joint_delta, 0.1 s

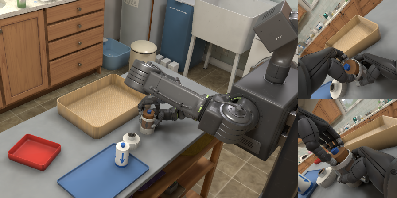R joints 31 33 -68 90 77 2 46, 503 25 846, 0 96 -28, 100 0 0, 57, tips 13 5 104, 18 74 106, 3 75 105, -10 76 102, -23 73 92. L joints 99 14 -124 106 51 -69 119, 503 19 898, 0 -1 -100, -98 -18 0, 44, tips 13 -12 105, 18 -68 105, 3 -69 105, -11 -63 102, -23 -65 92. Torso joints 741. Base. Camera -212 1010 1800, 49 -67 -56, -76 -64 11

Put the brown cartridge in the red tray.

R500500499500501500501485t502539491i499482499m500490499r500495500l501498500 L502502501502501500498485t503464488i499524495m501517496r500504500l500504500 B500500500
